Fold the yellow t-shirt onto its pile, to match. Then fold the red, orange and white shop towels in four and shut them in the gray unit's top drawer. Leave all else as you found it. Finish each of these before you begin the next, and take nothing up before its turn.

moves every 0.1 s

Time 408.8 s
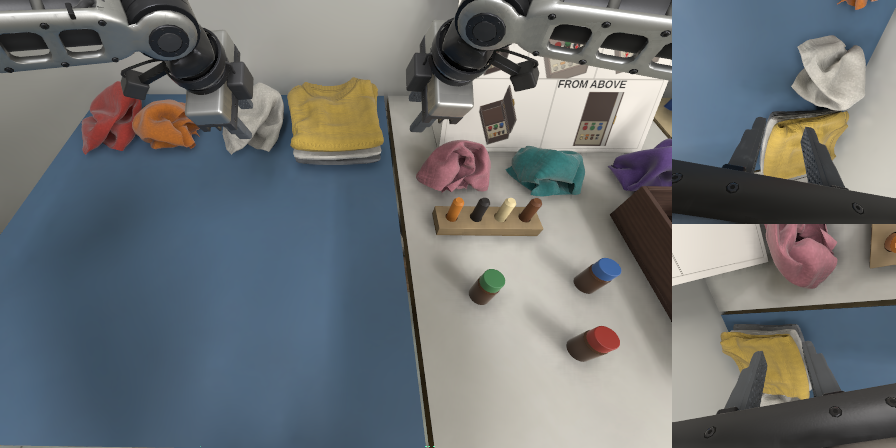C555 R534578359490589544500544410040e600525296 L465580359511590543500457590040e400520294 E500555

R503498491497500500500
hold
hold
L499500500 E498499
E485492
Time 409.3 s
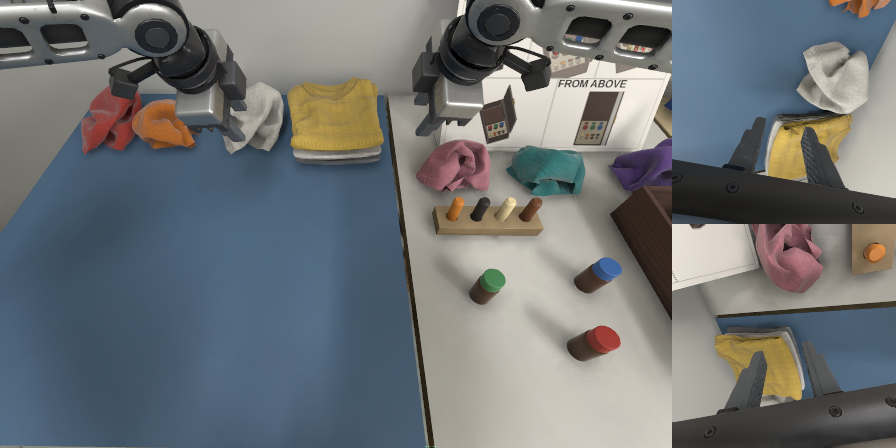C555 R534577357490590542500542409040e601524296 L464579357511590542500458591040e399519293 E500555

E461479
E429462
E397445
E370430
E352420
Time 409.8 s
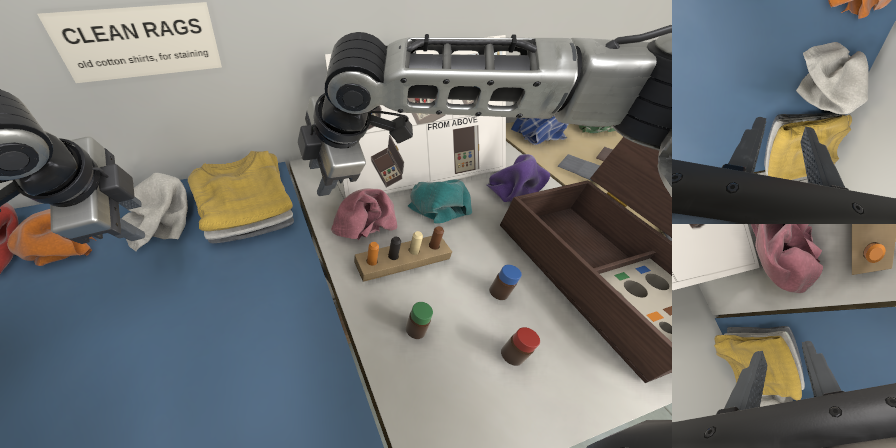C543 R486581357475590535534542416040e570528325 L420583331494590543466458584040e384523247 E478543

E343415
E344416
E355422
E375433
E404448
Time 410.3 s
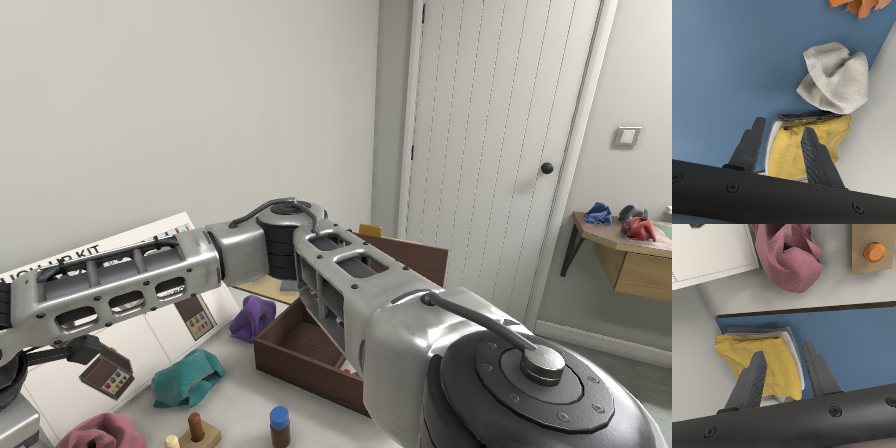C518 R399591303457590506584542465040e482538341 L372593238465590526416458534040e406533154 E432519

E439467
hold
hold
hold
hold
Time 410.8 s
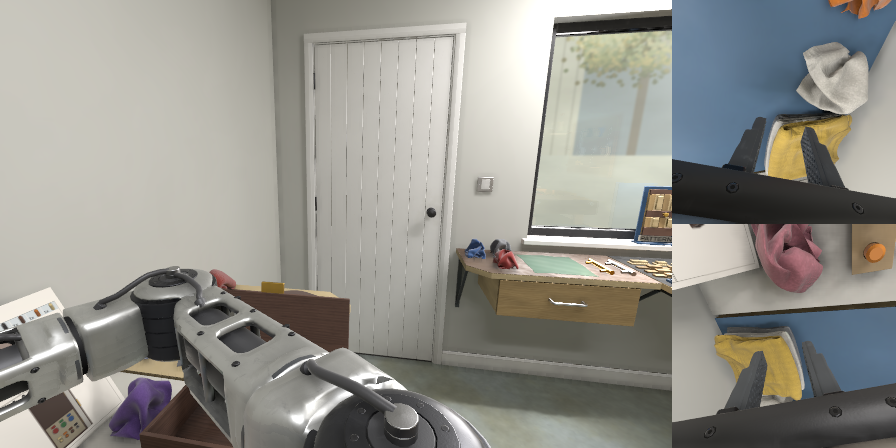C512 R385594279457590497589542483040e458541334 L373596210461590518411458516040e424536135 E420512

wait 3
E509505
E530515
E561529
E594544
E623558
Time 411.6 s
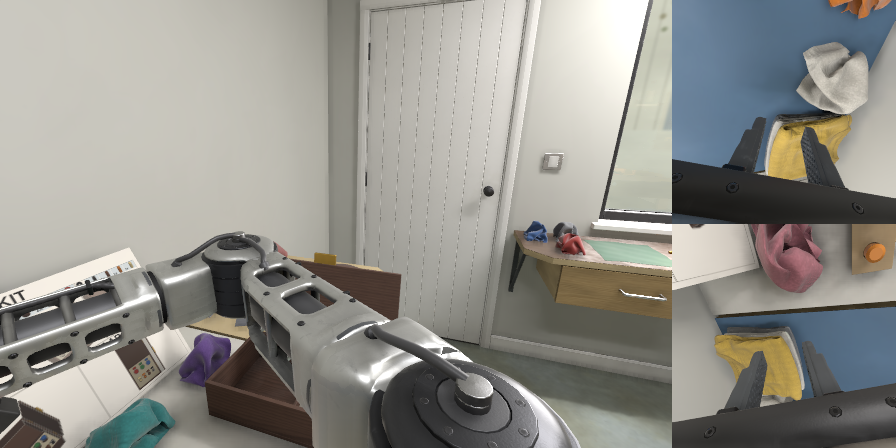C517 R399591302457590506584542466040e481538341 L372594237465590526416458534040e407534153 E432518

E644568
E656574
E657575
E649571
E632563
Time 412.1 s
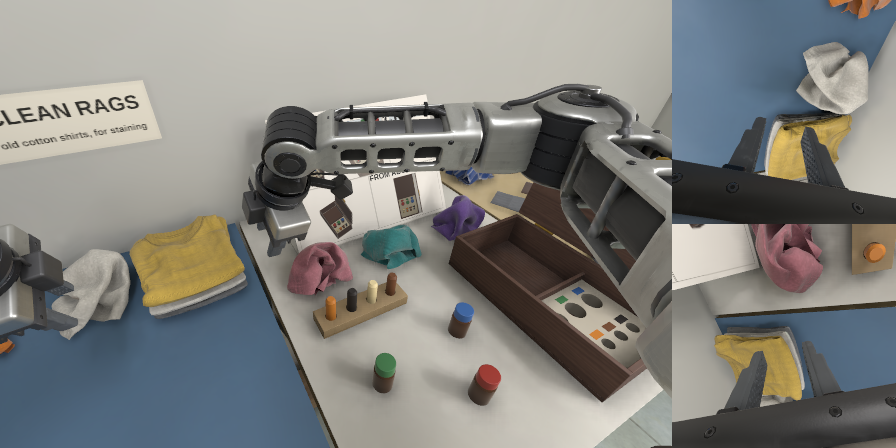C539 R484582356474590535535542416040e570529325 L419585329494590543465458584040e384525245 E477539

E605550
E572534
hold
hold
hold
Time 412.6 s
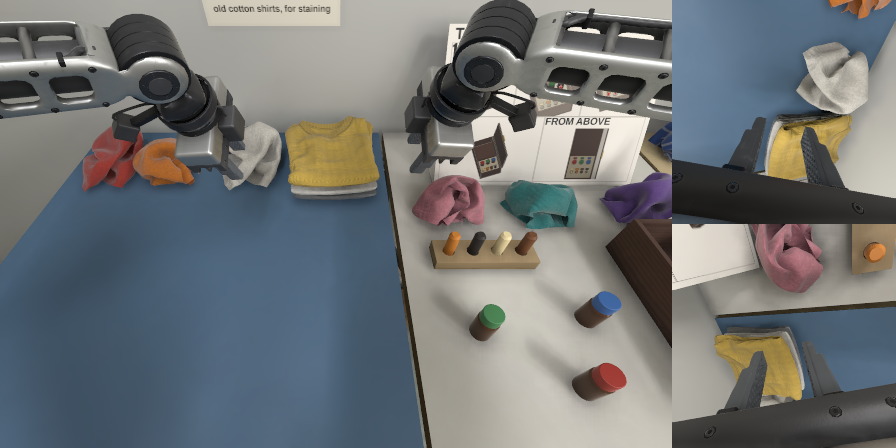C549 R534579355489590542500542409040e601526294 L463581355511590542499458591040e399521291 E500550

hold
hold
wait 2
R506501489497506501500 L495500492498494499500
R512502477494512502500 L490500484497488498500
R516502471493515502500 L489499479496485497500
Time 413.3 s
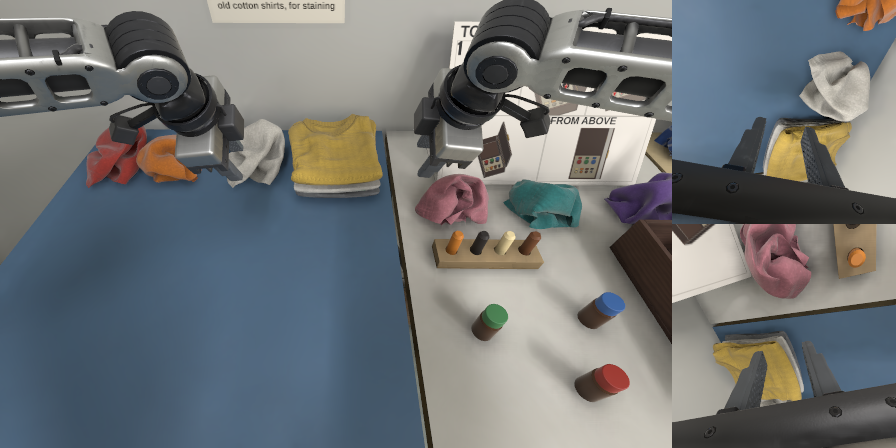C550 R537579351492592539491538408040e603526292 L462581352509591541491460591040e398521290 E500550

R516502471493515502500 L489500479496485496500
R516502472493515502500 L488501480496485496500e491497491
R515502472492516502500 L488501480496485497500
R515501471492516502500 L488500480496485497500
R515502471492515501500 L488500480496485497500
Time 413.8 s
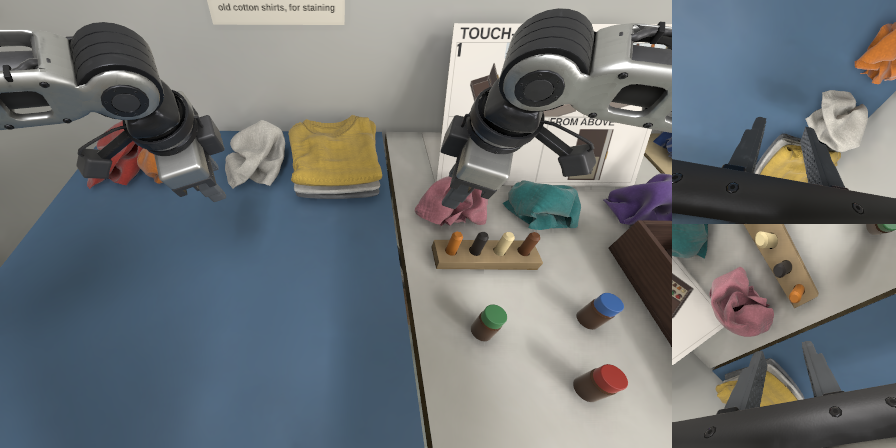C550 R545580335497596528464525410040e610526286 L456582341504593536464468587040e392521285 E500550

R515502472493515501500 L488500480495485497500
R515502472493515502500 L489500480495486496500
R515501472493515502500 L489500480496486496500
R515501471492515502500 L489500480496485497500
R515502471492515502500 L488500480496485497500
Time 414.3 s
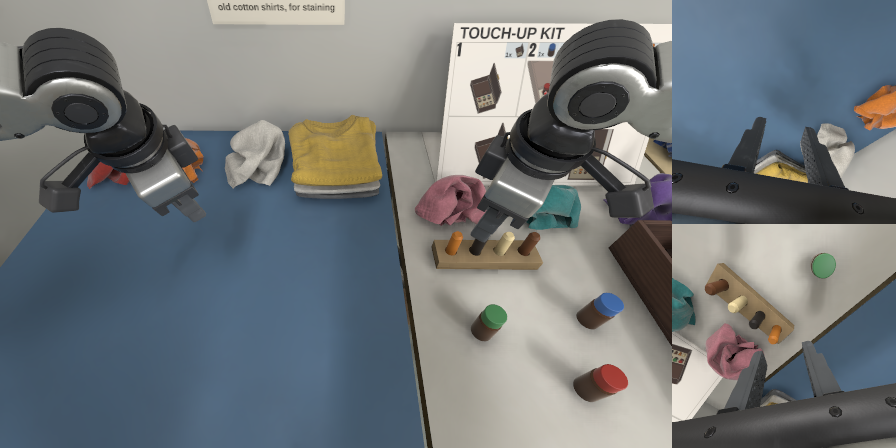C550 R553581320500599515440513421040e617527278 L450582331501596529439477576040e387521279 E500550

R514502474493514502500 L489500481496486497500
R508501483496509501500 L493500488
R503500494498503500500 L498500496499497499500
hold
hold
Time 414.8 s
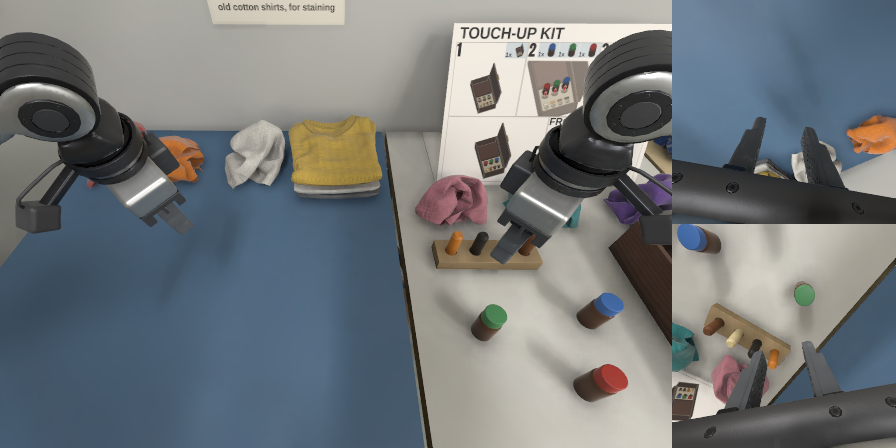C550 R557582313500600509429506430040e620527273 L447582325500597526429482568040e384522275 E500550

B499500500
B495500500
B486500500
B475500500
B464500500
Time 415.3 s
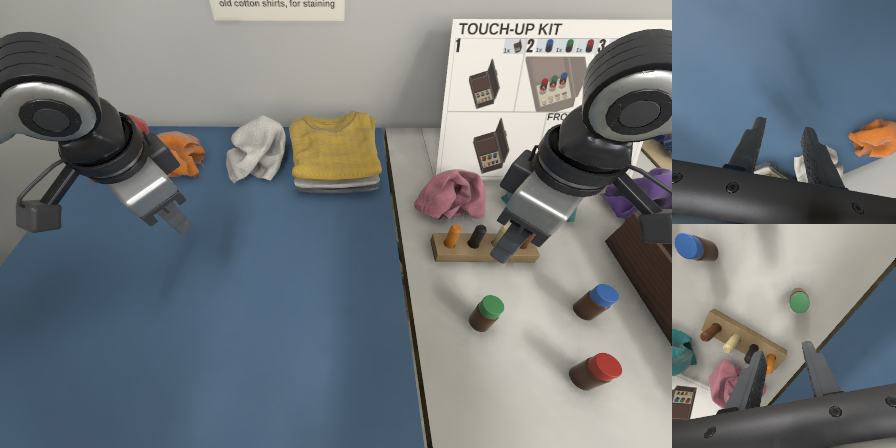C550 R557582313500600508429506429040e620527273 L447582325500597526429482568040e384522275 E500550

B455500500
B448500500
B442500500
B437500501
B433500501
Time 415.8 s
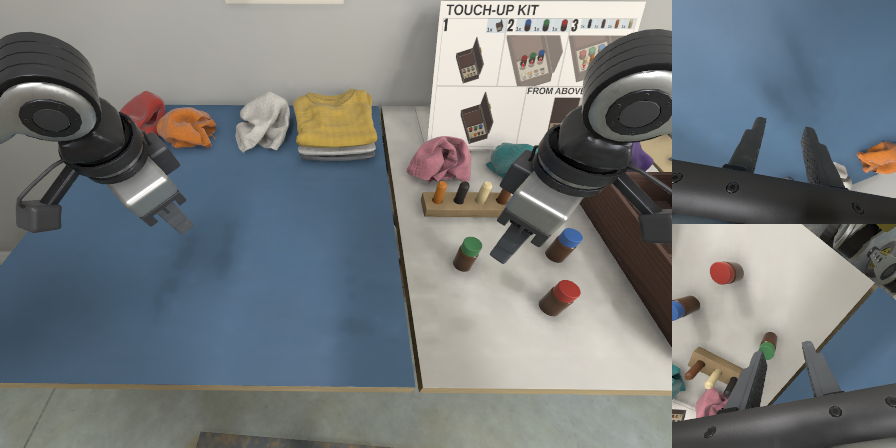C550 R557582313500600508429506429040e620527274 L447582326500597526429482568040e384522275 E500550

B431500500
B431500500
B432500500
B435500500
B440500500
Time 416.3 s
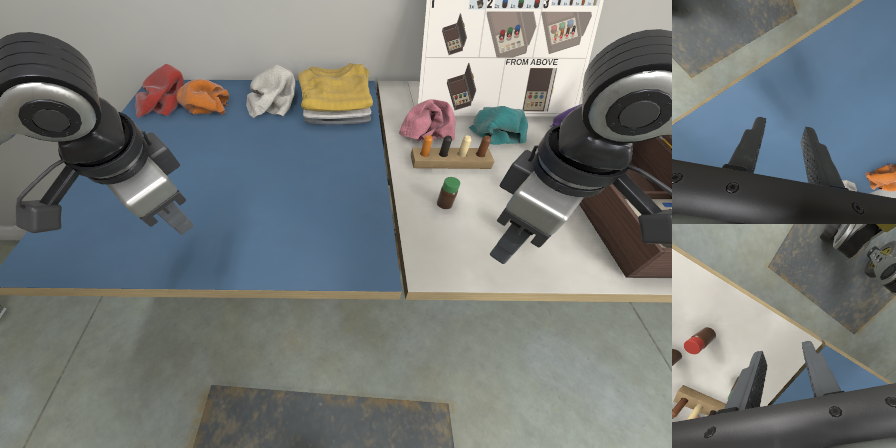C550 R557581313500600509429506429040e620527274 L447581326500597526429482568040e384522275 E500550

B447500501
B454500501
B462500500
B471500500
B482500500
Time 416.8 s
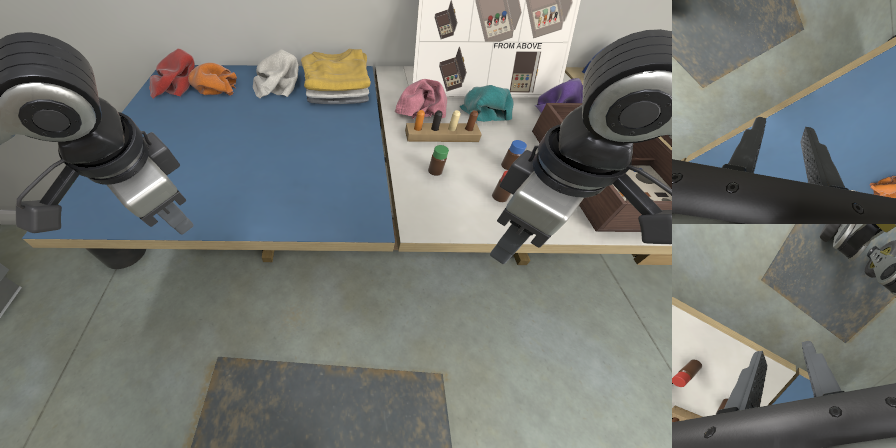C550 R557581313500600509429507429040e620527274 L447581326500596526429482568040e384522276 E500550

B493500500
B499500504
B502500513
B502500523
R499500500 B503500533
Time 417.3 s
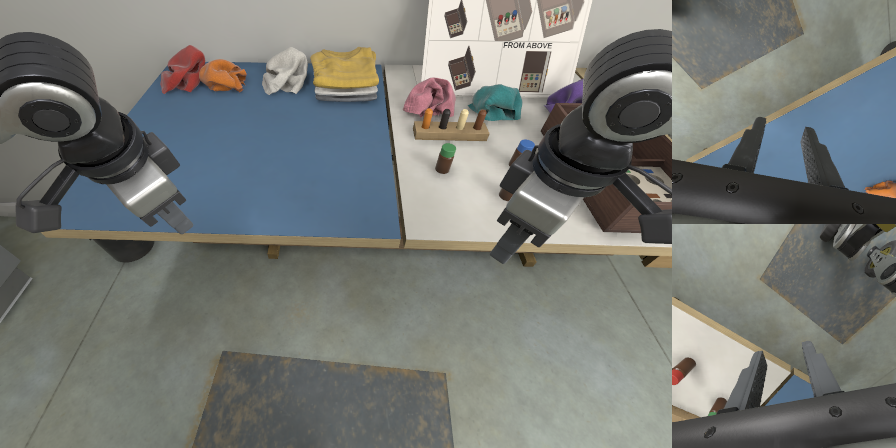C550 R557582313500600509429506429040e620527274 L447581326500597526429482568040e384522275 E500550

B503500543
R499500500 L499500500 B504500552
R499500500 B505500559
L499500499 B506500565
B506501571
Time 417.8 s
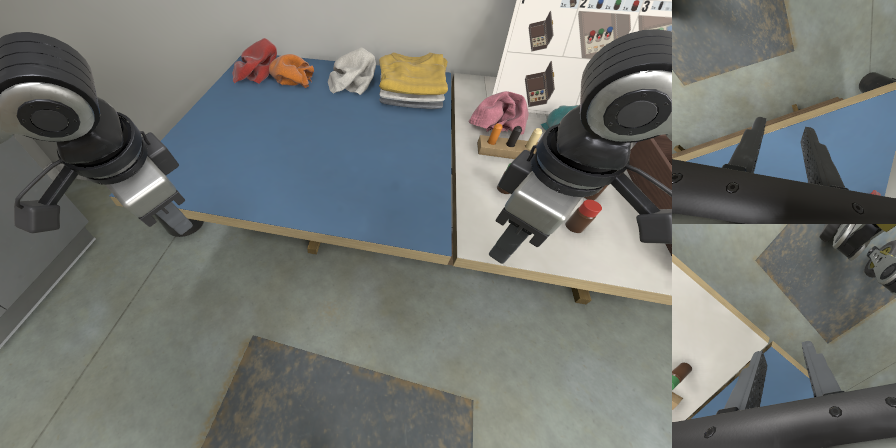C550 R556582313500600509429506429040e620527274 L446581325500597526429482568040e384522275 E500550

R499500500 B507501576
B507501580
B507500582
B507500582
B508500581
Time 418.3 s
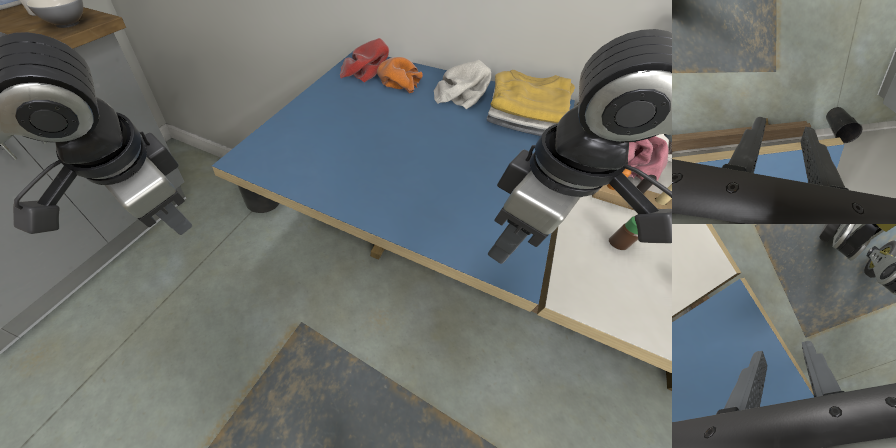C550 R556582313500600508429506429040e620527274 L446581325501597526429482568040e384522275 E500550

B507501579
B507501576
B506501572
B506500567
R501500500 B505500560
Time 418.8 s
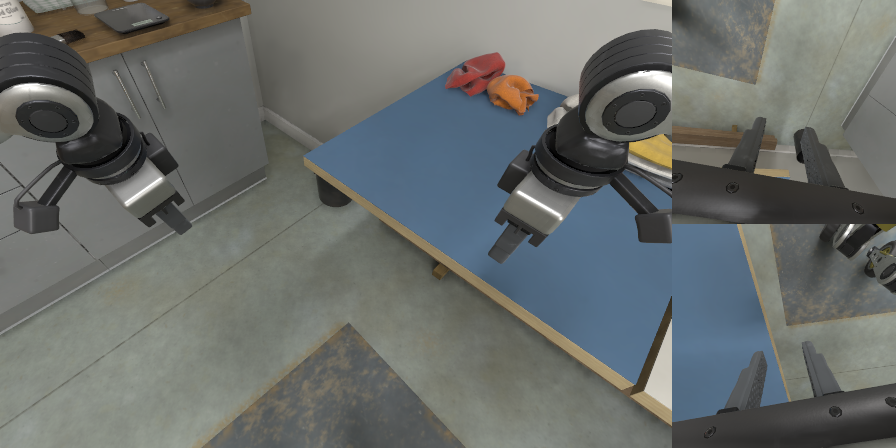C550 R556582313500600508429506429040e620527274 L446582325501597526429482568040e384522275 E500550

B505500552
B504500544
B503500535
L501500500 B502500525
L501500500 B502500514
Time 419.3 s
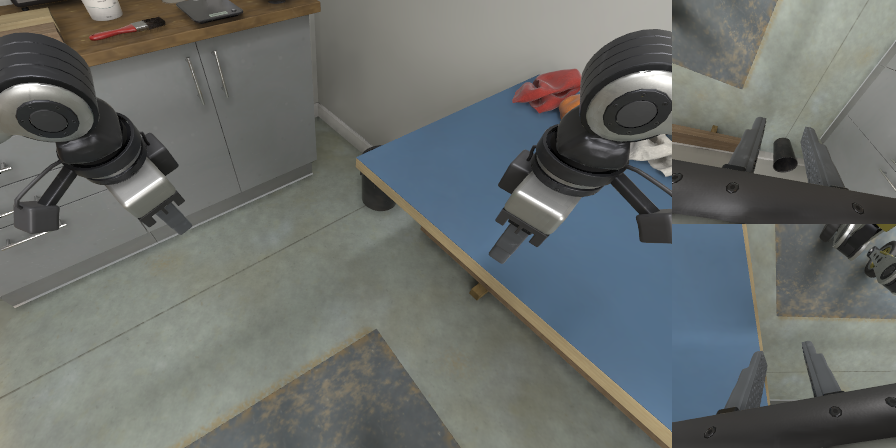C550 R556582313500600509429506429040e620527274 L446582325501597526429482568040e384522275 E500550

R501500499 L501500501 B502500505
B508500501
R501500500 B519500500
B532500500
B544500500
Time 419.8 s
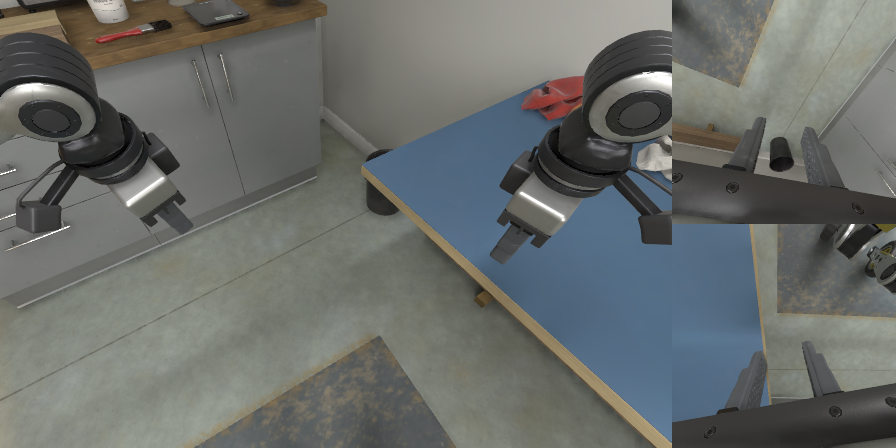C550 R557581313500600509429507429040e620527274 L447581326500596526429482568040e384522276 E500550

B553500500
B560500500
B564500500
B566500500
B565500500
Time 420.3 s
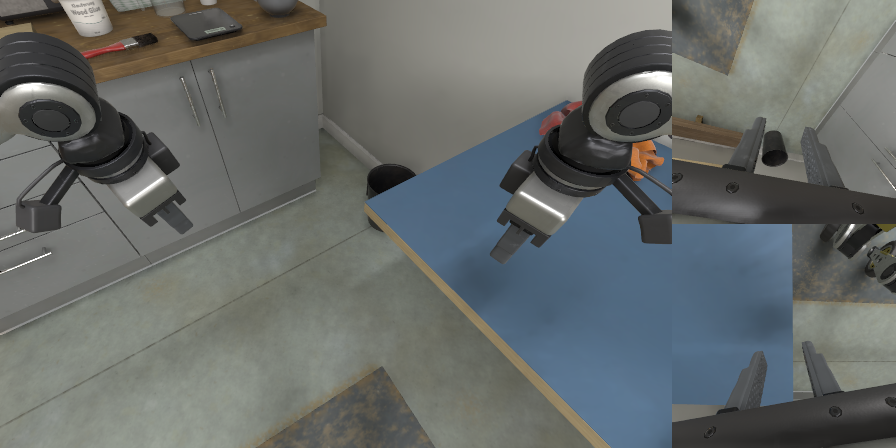C550 R557582313500600509429506429040e620527274 L447582326500597526429482568040e384522275 E500550

B562500500
B556500500
B549500501
B539500501
B528500500
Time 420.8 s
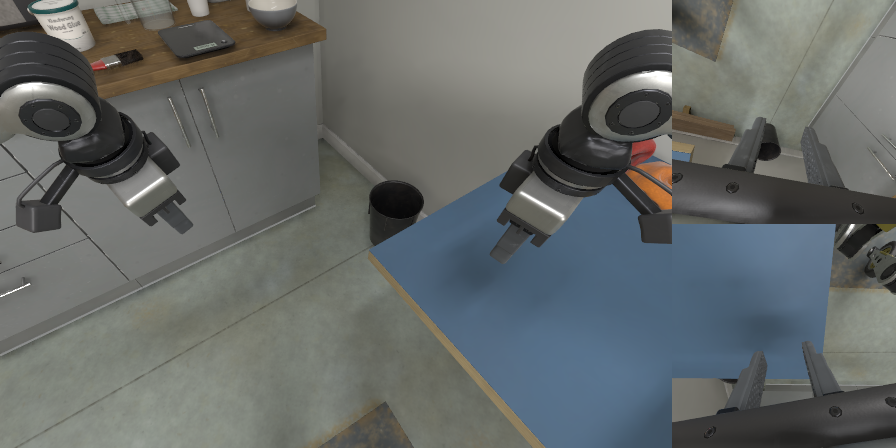C550 R557582313500600508429506429040e620527273 L447582325500597526429482568040e384522275 E500550

B515500499
B505500498
B500500492
B500500482
B502500471
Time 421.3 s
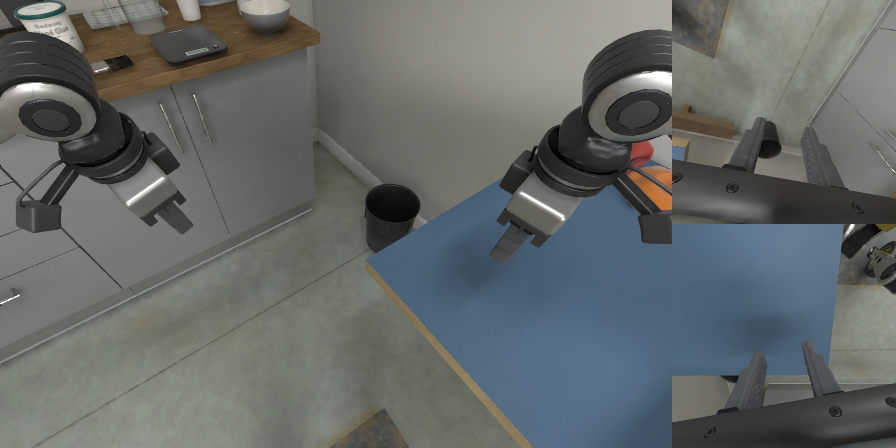C550 R557581313500600509429506429040e620527274 L447581326501597526429482568040e384522276 E500550

L501500501 B504500462
R501500500 B506500453
L501500500 B506500444
B506500437
L501500500 B506500431
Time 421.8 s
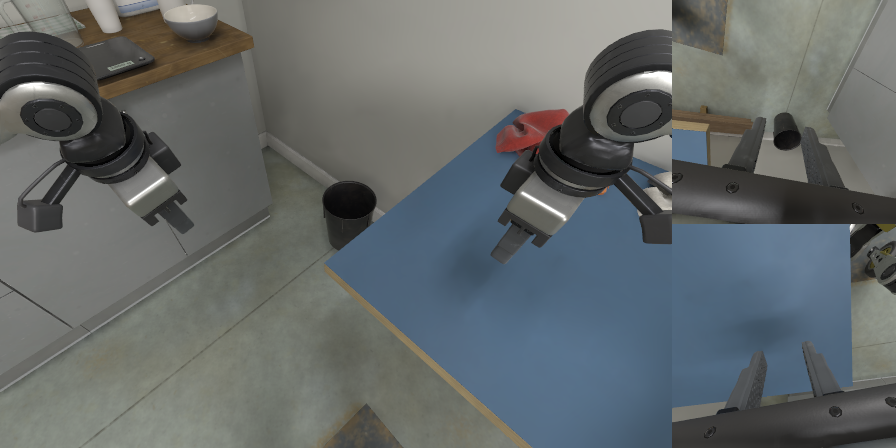C550 R557582313500600509429506429040e620527273 L447582326500597526429482568040e384522275 E500550

R500500499 B507499426
B508499422
B508499419
R501500500 B508500418
L500500500 B507500418
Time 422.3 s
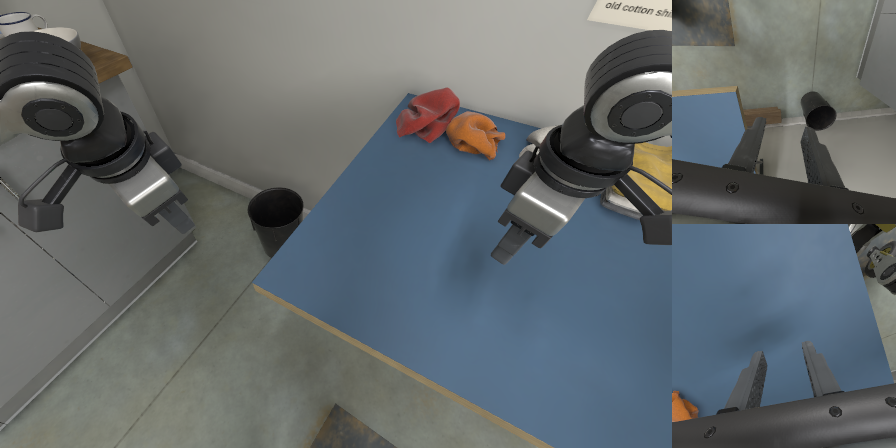C550 R557582313500600509429506429040e620527273 L447582326500597526429482568040e384522276 E500550

L500500500500501500500 B507500420
B507499423
B507499427
B506499431
B506500438
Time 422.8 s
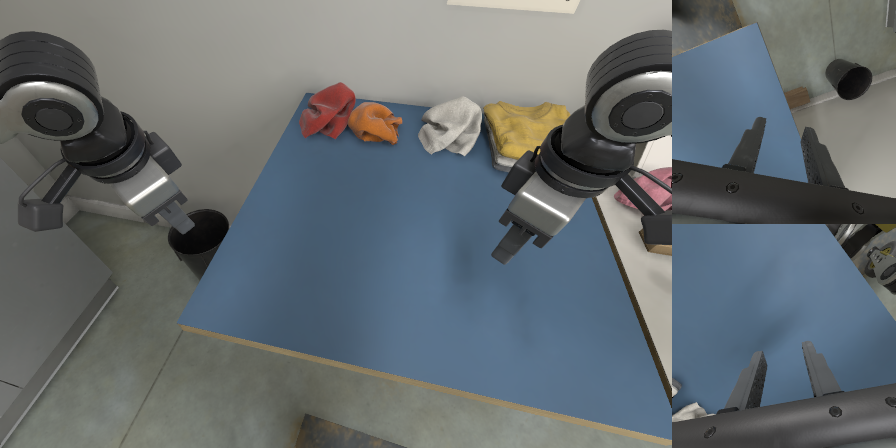C550 R557582313500600509429506429040e620527273 L447582326501597526430482569040e384522276 E500550

R499500500 B505500446
B504500454
B503500463
B503500473
L499500499500499500500 B502500483
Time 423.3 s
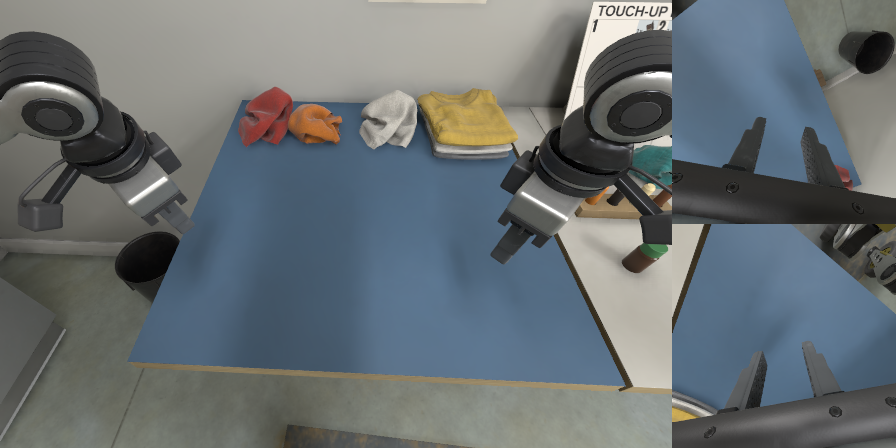C550 R557582313500600509429506429040e620527274 L447582326500597526430482569040e384522276 E500550

R499500501 L498500499 B502500493
B510500499
R499500500 B525500501
B538500500
B541500499
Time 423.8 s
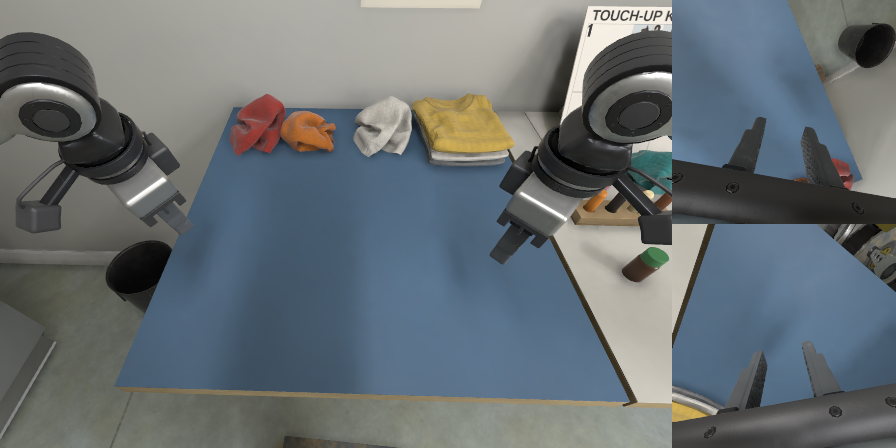C550 R557582313500600509429506429040e620527274 L447581326500597526429482568040e384522276 E500550

B532500499
B516500500
hold
hold
hold
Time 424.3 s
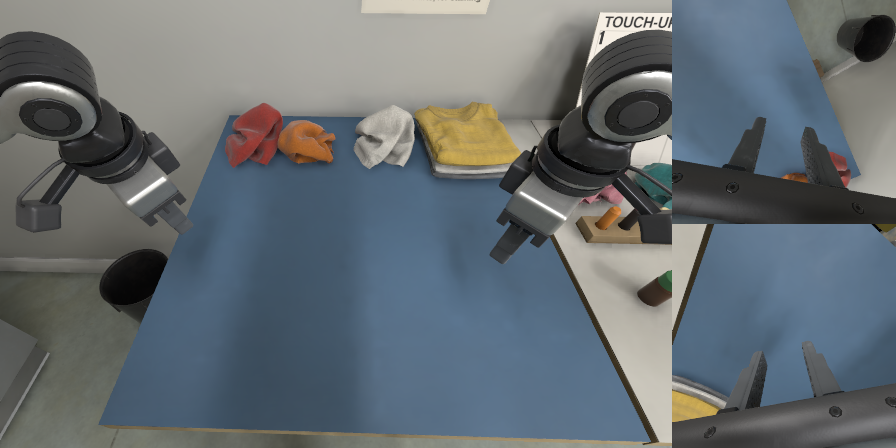C550 R557582313500600509429506429040e620527274 L447581326500597526429482568040e384522276 E500550

hold
hold
L500500500
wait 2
L502504517501493498505
L503509535502487495510
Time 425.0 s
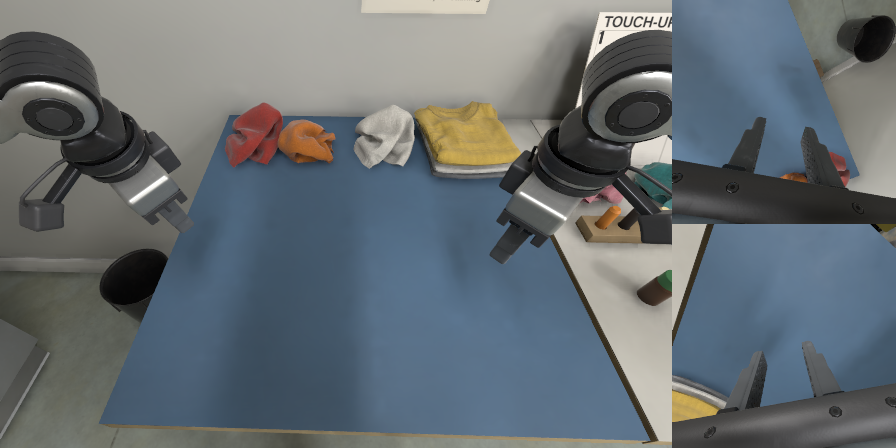C550 R557582313500600509429506429040e620527274 L447582328500596526426482565041e385522277 E500550

L504511543502484494500
L503511543503483495505
L504510543503483495500
L504510543503484494505e518505519
L503510542503484494500e519506518
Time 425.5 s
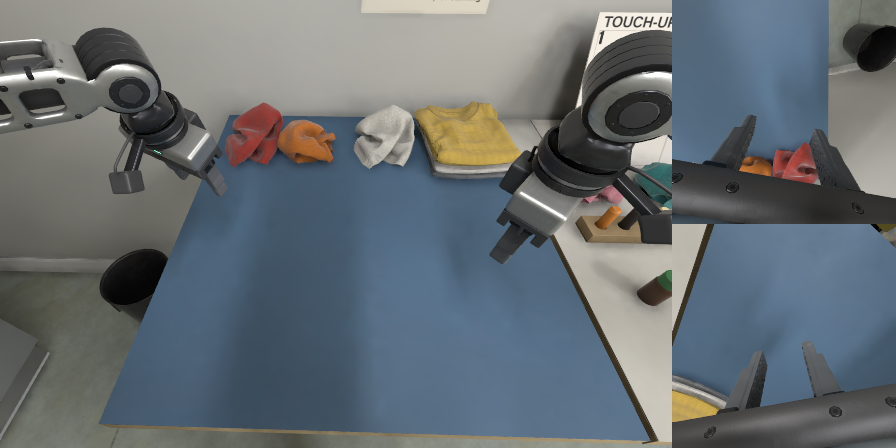C550 R557582313500600509429506429040e620527274 L449588351502595530409489540060e394526287 E500550

L503511542503484495505e520506518
L504511543504483495500
L504510543504483494505
L503509543503484494500
L502509539503485495500
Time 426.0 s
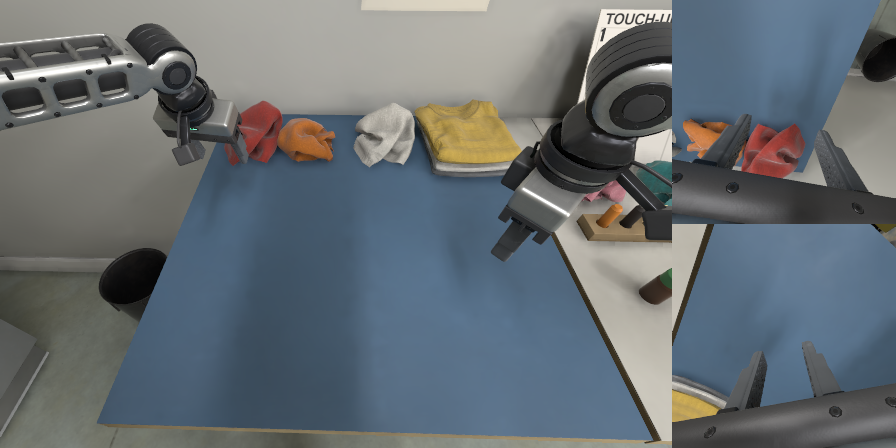C550 R557580313500600509429506429040e620527274 L451593373501593536401497510070e407530297 E500550

L502506525502490497500
hold
hold
hold
L496508511503500500490
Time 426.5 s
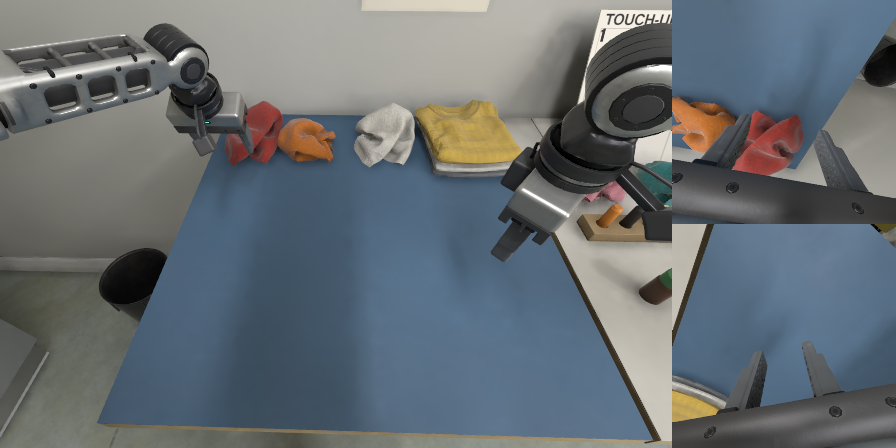C550 R557580313500600509429506429040e620527274 L451594380501593537400500501070e412532300 E500550

L493516522505500500480
L492521526506500500500
L492520526507500500490
L491519525507500500500
L492519524506500500500
